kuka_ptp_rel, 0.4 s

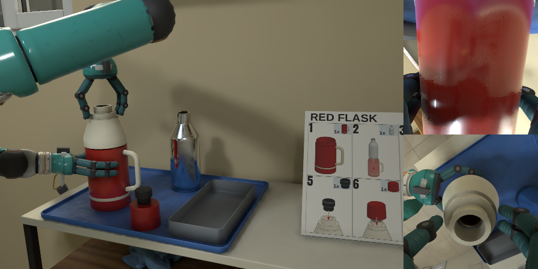R joints 108 63 -78 102 108 -91 90, 452 -162 267, -1 1 -100, 88 -47 -1, 75, tips 0 -47 145, 12 45 146, -12 45 146. L joints 60 24 -78 108 -29 -52 -6, 452 -162 125, 72 -68 -14, 69 73 1, 104, tips 0 61 146, 12 -61 147, -12 -60 147. Torso joints 474. Base. Camera -357 -781 431, 90 38 -23, 38 -92 -3

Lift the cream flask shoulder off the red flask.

R: PTP_REL {A1 1.65, A2 -0.02, A3 -3.28, A4 -0.27, A5 1.03, A6 2.01, A7 39.71}
R: GRIP(75.3)
L: PTP_REL {A1 -0.49, A2 -0.14, A3 -0.16, A4 -0.52, A5 -0.28, A6 0.41, A7 0.41}
L: GRIP(88.8)
SET_torso({t1 2.0})
